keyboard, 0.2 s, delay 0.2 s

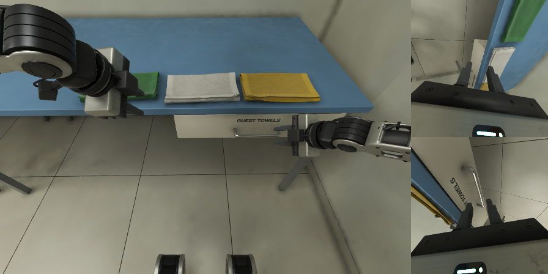R 232 461 366, -38 73 57, 1 62 -79, 31. L -153 281 319, 17 85 49, 0 -50 87, 34. Base. Head 0 52. Camera 1222, 0 79 62, 100 0 0

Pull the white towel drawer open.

R> a1 f3 w2 j1
